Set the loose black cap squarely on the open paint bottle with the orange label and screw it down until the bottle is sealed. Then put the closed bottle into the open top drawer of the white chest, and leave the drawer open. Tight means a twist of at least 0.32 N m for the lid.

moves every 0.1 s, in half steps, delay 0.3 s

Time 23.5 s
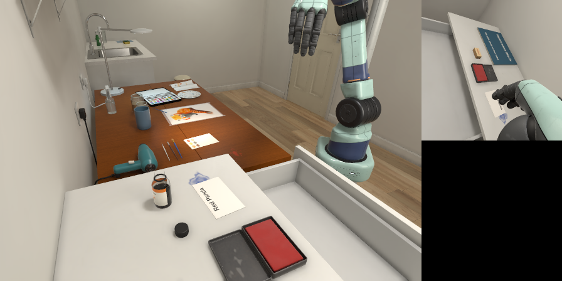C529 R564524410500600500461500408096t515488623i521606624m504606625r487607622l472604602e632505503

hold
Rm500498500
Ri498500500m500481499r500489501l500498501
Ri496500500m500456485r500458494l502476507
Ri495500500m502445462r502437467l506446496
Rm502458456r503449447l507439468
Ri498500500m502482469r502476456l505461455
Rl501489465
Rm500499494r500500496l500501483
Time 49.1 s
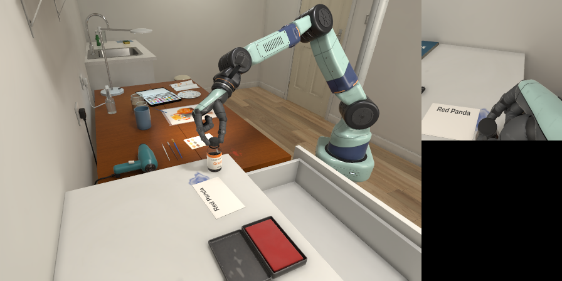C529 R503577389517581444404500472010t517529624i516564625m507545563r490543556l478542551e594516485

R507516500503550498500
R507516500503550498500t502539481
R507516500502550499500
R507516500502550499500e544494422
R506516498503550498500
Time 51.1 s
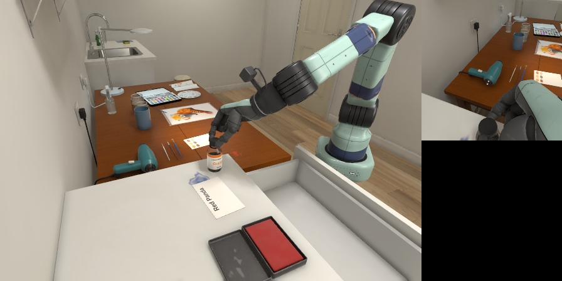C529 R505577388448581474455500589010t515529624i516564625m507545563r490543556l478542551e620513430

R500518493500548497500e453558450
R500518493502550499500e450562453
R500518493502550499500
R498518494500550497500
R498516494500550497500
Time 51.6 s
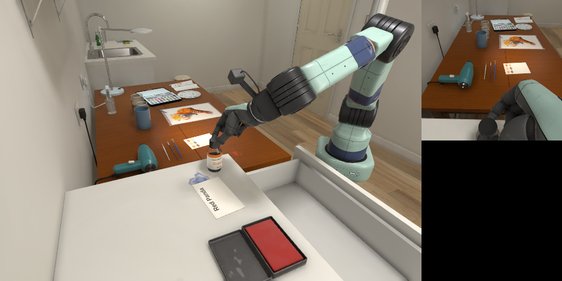C529 R505577388442581495492501600010t515529624i516564625m507545563r490543556l478542551e614522419

R497516492500550497500
R496516495500546497500
R496512495500532497500
R498508497
R499508498
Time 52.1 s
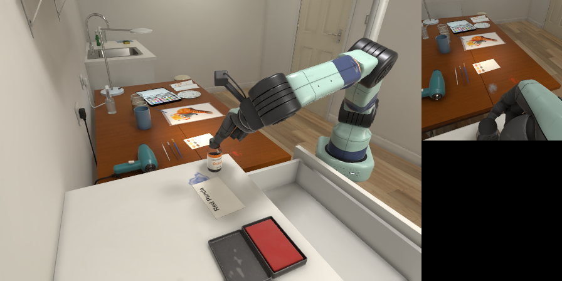C529 R505577388443581514525501597010t515529624i516564625m507545563r490543556l478542551e602537411

R499508498499502498500
hold
hold
R500510500
hold
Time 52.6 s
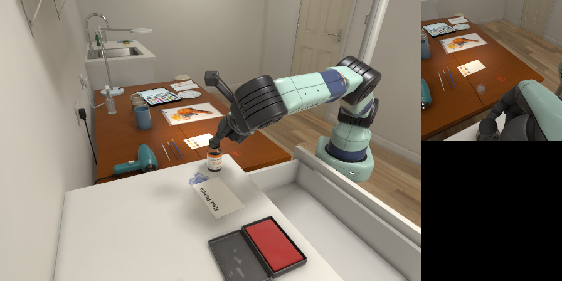C529 R505577387447582524541500591010t514530624i516564625m507545563r490543556l478542551e595546409

hold
R499504498
R499500498
R499498498t506539482
R500500500
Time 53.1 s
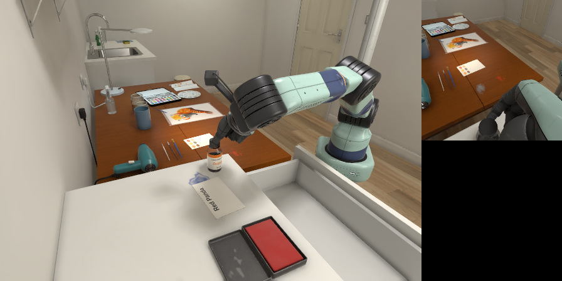C529 R505577387447582524542501591010t514529624i516564625m507545563r490543556l478542551e595546409

hold
hold
hold
Rt503521493i503478492
Rt499500500i500499500
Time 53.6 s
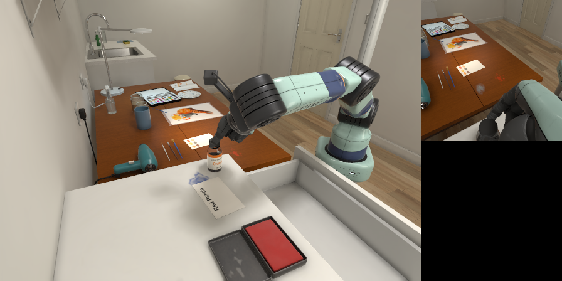C529 R505577387448582524542500591010t513529624i515564625m507545563r490543556l478542551e595546409

Rt500498500i500502500
Rt500497500i500504500
Rt500495500i500505500m500500502r500499502l500499501
Rt501496500i500505500m500499506r500498504l501498505
Rt501498500i500502500r500499503l500499503
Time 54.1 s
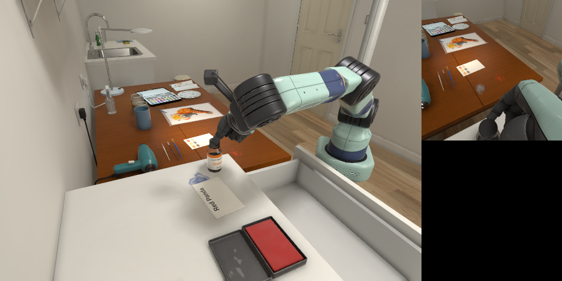C529 R505577387448582524542501591013t513527624i515566626m507545563r490543556l478542551e595546409

Rm499500506r500499507l501498505
Rt501501500i500499500m499500506r500499505l500499504
Rm500500502r500499505
R500494500m500500502
R500486500m500500502l501500501
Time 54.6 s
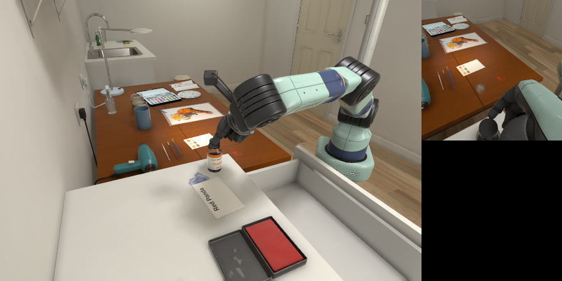C529 R505577387448582524542501591019t514523624i515571625m507544569r490541561l478540555e595546409

R498482504l501500501e503512490
R498482507502502499500e511526474
R498480504e520538460
R502478496500498500500e520536463
R502484493498498501500
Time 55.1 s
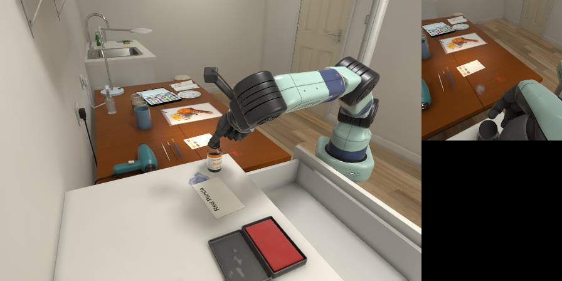C529 R504575388448582523542501591018t515524624i515570625m506543574r490540566l479539559e595546409

hold
R500498500
hold
hold
R500500500
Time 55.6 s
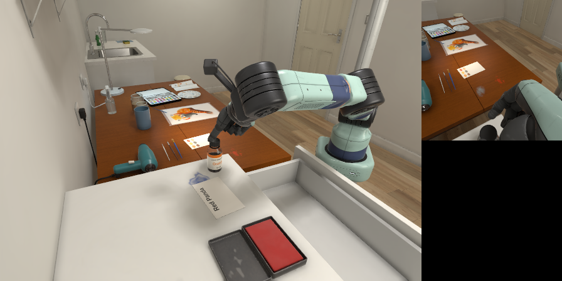C529 R505572387448582523542501591018t515524624i515570625m506543574r490540566l479539559e597552403

R500500500500498500500t500504500i500495500
R500500500500490500500
R500500500500478500500i500495500
R501498504499456498500t500503500i500495500
R500498507499436496500t500503500
R503498510499418496500i500497500
R501500512501410494500t500499500
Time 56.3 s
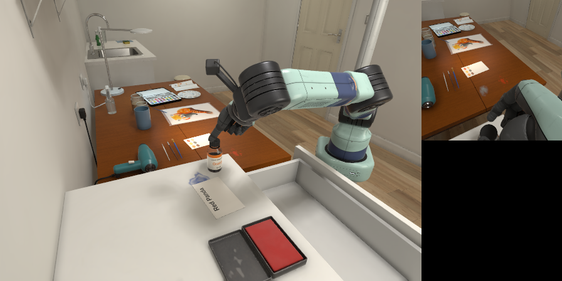C529 R504572387446582519535501594012t515527624i515565626m506543574r490540566l479539559e601550402

R502498509501406494500t500507498i501491497m500500499r500500499l500500499
R499500508501404494500t500502501i500499500m500500501r500500501l500500501
R499500508502404496500t500506499i501494498m500500499r500500499l500500499
R496500508502404496500t501512496i502488496m500500497r500500497l500500498
R495500506504404495500t500499501i500503501m500500501r500500501l500500501
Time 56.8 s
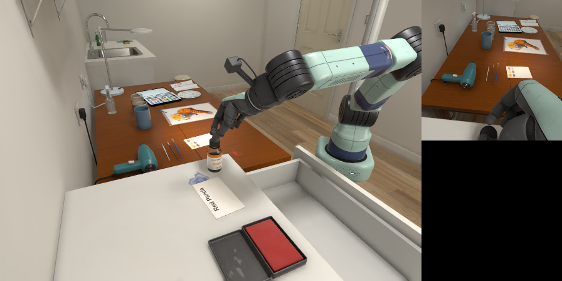C529 R504572388448585487476500597003t515532623i516558624m506543574r490540565l479539559e625529407

R493500508504404495500i499508502m500500502r500500501l500500501
R494498505505406496500t499493502m500500502r500500502
R494496505503408498500
R492496503503410500500t500499500
R491494502503410500500
